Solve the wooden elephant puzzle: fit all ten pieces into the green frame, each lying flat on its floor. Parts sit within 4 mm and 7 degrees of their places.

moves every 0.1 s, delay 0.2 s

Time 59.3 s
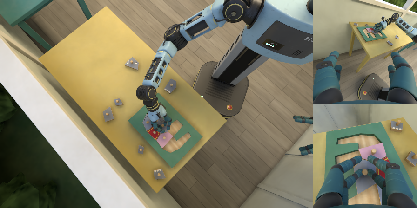C577 R506731273536572441414501449018t519483631i519517631m481513629r481488629e521693374 L637682261415552495477470592112t519566631i519434631m481434631r481566631e729692313

Rm500490495r500510494
R501496501m500490496r500509496
R501491501m500491497r500508497
R501484501t500491500i500509500m500502499r500498499
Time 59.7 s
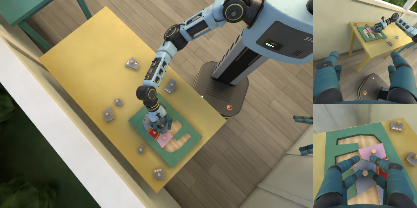C577 R506730273536572441414501449021t519482631i519518631m481513628r481488628e520693374 L637682261415552495477470592112t519566631i519434631m481434631r481566631e729692313

R500478501m500504500r500495500
R498475505t500493500m500507500r500493500
R495476512m500508502r500491502
R489480524500501501500m500510503r500490503
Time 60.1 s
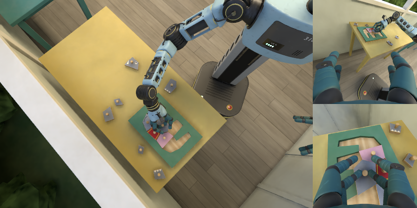C577 R506726273536572441414501449035t519474631i519525632m481515628r481485628e519692375 L637682261415552495477470592112t519566631i519434631m481434631r481566631e729692313

R483484538r500492503
R477487550501501501500m500505502
R473490557501501500500r500497501
R472492561501501500500
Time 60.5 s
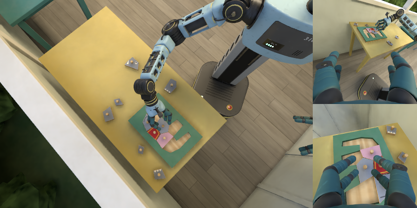C577 R502720281534572440413500450038t519473631i519527631m481525631r481475631e517689384 L637682261415552495477470592112t519566631i519434631m481434631r481566631e729692313

R471494562501501500500m500501500
R471496563501501501500
R470497563502501501500
R470498564502501501500
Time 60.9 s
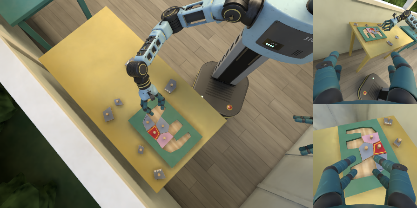C577 R492717302533573440412500452038t519473631i519527631m481527631r481473631e518685398 L637682261415552495477470592112t519566631i519434631m481434631r481566631e729692313

R470498564502502500500
R470499564
R470500564502502500500
R471502564
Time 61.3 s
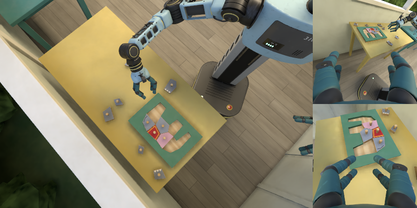C577 R484716320531574440412500453038t519473631i519527631m481527631r481473631e521684407 L637682261415552495477470592112t519566631i519434631m481434631r481566631e729692312

R471503564502501501500e505492516
R471505564502501501500
R470508563502502501500
R472512560
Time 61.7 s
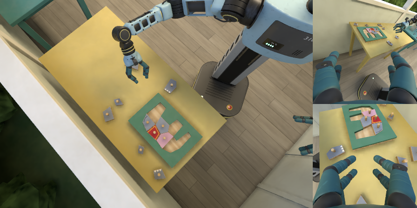C577 R473717342530575441411500455038t519473631i519527631m481527631r481473631e523683412 L637682261415552495477470592112t519566631i519434631m481434631r481566631e729692312

R476516553
R482518541502501501500
R489520528
R494516516
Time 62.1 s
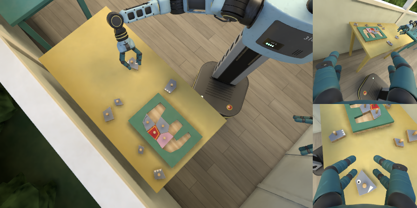C577 R466721358529575441410500456038t519473631i519527631m481527631r481473631e522680413 L637682261415552495477470592112t519566631i519434631m481434631r481566631e729692313

R498511508
hold
hold
hold
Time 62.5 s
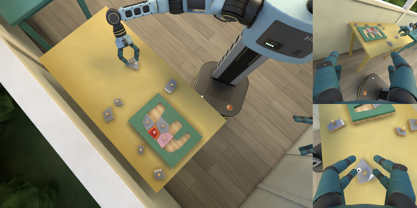C577 R463726363528576441410500456038t519473631i519527631m481527631r481473631e522680413 L637682261415552495477470592112t519566631i519434631m481434631r481566631e729692312

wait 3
R501499500
hold
hold
R501506500t500505500i500494500m500495500r500505500
R502512500
R502518500t500505500i500494500m500495500r500505500
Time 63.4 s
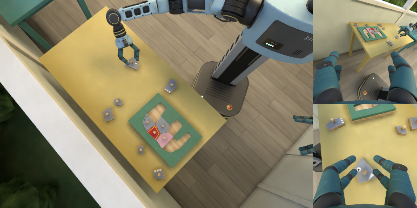C577 R463726363528576442410500457037t519474631i519526631m481526631r481474631e522680413 L637682261415552495477470592112t519566631i519434631m481434631r481566631e729692312

R502519500i500496499m500497499r500503499
R501516500t500508497i500488496m500488496r500512496
R501512500t500502499i500496499m500496499r500504499
R501507500t500507498i500489497m500489497r500511497
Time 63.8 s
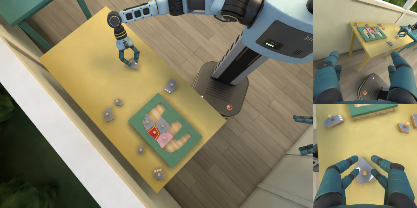C577 R463731363528576442410500456026t519479631i519520631m481522631r481479631e522682411 L637682261415552495477470592112t519566631i519434631m481434631r481566631e729692312

R501504501t500507502i500499502m500499502r500501502
R501502501i500499502
Rt500502501i500499502m500505502r500495502
Rt500501500i500498500m500498500r500502500
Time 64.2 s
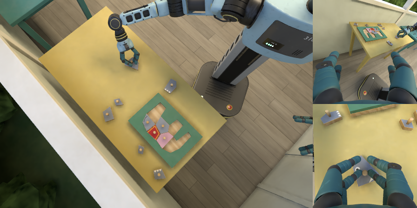C577 R463734363528576442410500457009t519488631i519513630m481515630r481486630e522682411 L637682261415552495477470592112t519566631i519434631m481434631r481566631e729692312

Rt500508496i500487494m500486495r500514495
Rt500501500i500498500m500496500r500504500
R501497500m500500501r500500501
R502490499500501500500t500503499i500494498m500491496r500509496
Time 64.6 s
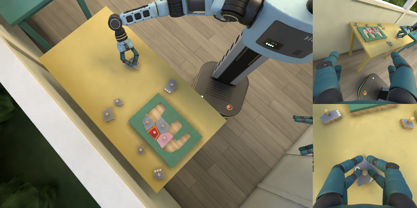C577 R463734363528576442410500457000t519492629i519507629m481513630r481487630e522682411 L637682261415552495477470592112t519566631i519434631m481434631r481566631e729692312

R503481496500503500500t500510495i500485492m500481491r500518491
R507471487500507500500t500510495i500485492r500518491
R512464477499511500500t500507497i500490495m500485493r500515493e514504516
R518464466499517500500t500506498m500486494r500514494
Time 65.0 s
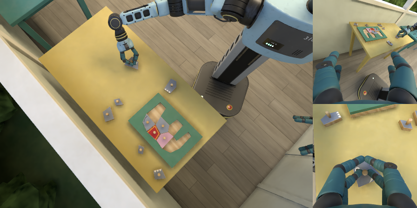C577 R464731362527576441409500458000t519493629i519505628m481512630r481488630e523682413 L637682261415552495477470592112t519566631i519434631m481434631r481566631e729692312

R521467460499520500500i500491496
R517477468499516500500t500505497i500492496r500513494
R511487481t500505498m500487495r500512495
Rt500504498i500493496m500488495r500511495
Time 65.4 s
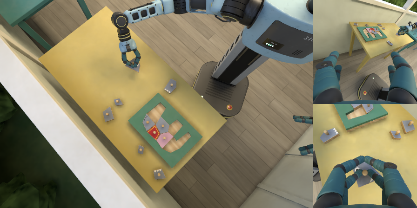C577 R469720350515577438403500477000t519494629i519505629m481512630r481488630e529685417 L637682261415552495477470592112t519566631i519434631m481434631r481566631e729692312

R502498498499501499500
Ri500493497
hold
Rr500512495
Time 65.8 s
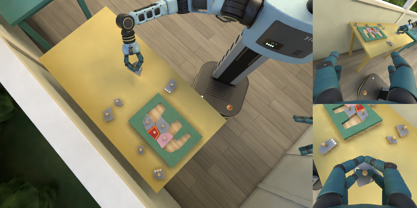C577 R470719348513576436402500480000t519493629i519505628m481513630r481488630e530686418 L637682261415552495477470592112t519566631i519434631m481434631r481566631e729692312

R503498495500503500500
R507495486500507500500i500493496
R513493474500513500500
R518490463500518500500r500511495
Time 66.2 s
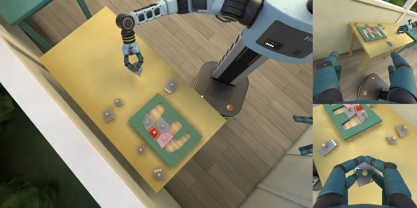C577 R471718346511576436401500484000t519493629i519505629m481513630r481488630e531686418 L637682261415552495477470592112t519566631i519434631m481434631r481566631e729692312

R522490456500522501500i500493497
R524491452499524501500r500512495
R525492451499525500500t500505498
R524493451499525500500i500492496
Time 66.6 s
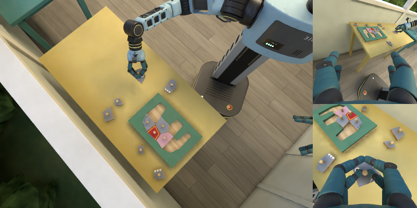C577 R476716332495577436400500507000t519493629i519505629m481513630r481488630e534689418 L637682261415552495476470592112t519566631i519434631m481434631r481566631e729692312

R524494451499525500500
R525495451499525500500
R525495451498524501500t500504498i500493497
R525496451498524501500
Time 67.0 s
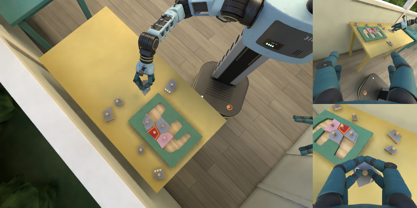C577 R483715316478577440406500534000t519493629i519505629m481513630r481488630e533691414 L637682261415552495476470592112t519566631i519434631m481434631r481566631e729692312

R524497451499524501500r500511495e482507462
R524497452499525500500e482508453
R524497452499525500500r500512495
R524498453499525500500t500505498i500492496
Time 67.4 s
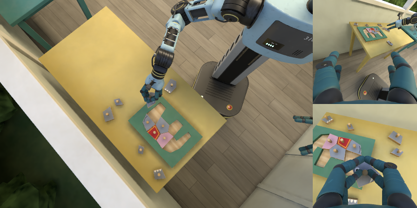C577 R489714303465577446416500555000t519493629i519505629m481513630r481488630e527694403 L637682261415552495476470592112t519566631i519434631m481434631r481566631e729692312

R524498452499525501500
R524498452499525501500
R524498451499524501500
R525499451500524501500
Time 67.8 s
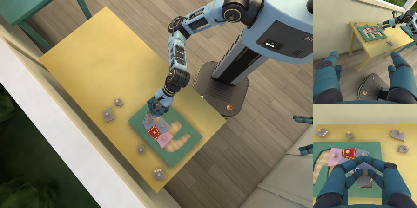C577 R496714288451577458435500576000t519493629i519505629m481513630r481488630e527699382 L637682261415552495476470592112t519566631i519434631m481434631r481566631e729692313

R525501452500524500500
R526503452500524500500i500493496
R525505452499524500500
R525507452499524501500e543488431
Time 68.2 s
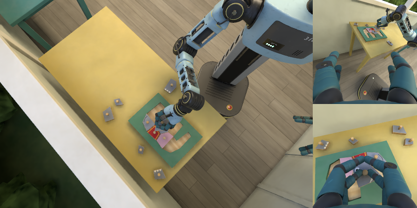C577 R504715270441577475461500592000t519493629i519505628m481513630r481488630e534701358 L637682261415552495476470592112t519566631i519434631m481434631r481566631e729692313

R524511454499523501500e550485435
R524516457500522500500e554480440
R521520465500518500500i500492497e548479452
R517523476500512500500e538483466
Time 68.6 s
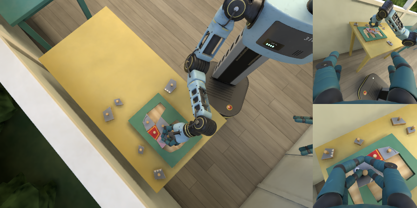C577 R510718257436576489483500599000t519493629i519505628m481513630r481488630e548696337 L638682261415552495476470592112t519566631i519434631m481434631r481566631e729692313

R511522487500507500500e526489481
R506518495i500492496
R502513499
Ri500493496
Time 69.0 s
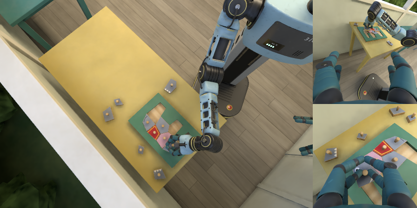C577 R514724251435576497495500600000t519493629i519505629m481513630r481488630e558692328 L638682261415552495477470592112t519566631i519434631m481434631r481566631e729692313

Rt500504498r500511495
hold
hold
Rt500505498r500512495
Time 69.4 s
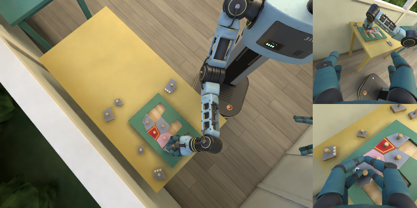C577 R514726250435576497495500600000t519493629i519505628m481513630r481488630e558692328 L638682261415552495477470592112t519566631i519434631m481434631r481566631e729692313

Ri500492496m500487494r500513495
Ri500491496m500486494
R499500502
R499500503i500492496m500487494r500513494
hold
R499500502r500512495
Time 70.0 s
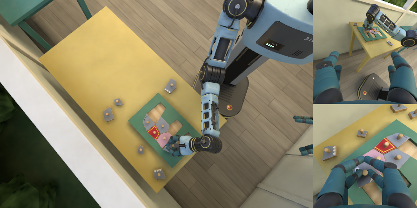C577 R514726251435576497495500600000t519493629i519505628m481513630r481488630e558692328 L638682261415552495477470592112t519566631i519434631m481434631r481566631e729692313

Rm500488495
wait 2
R501501501500502500500i500493497
R502503501500503500500
R501504501
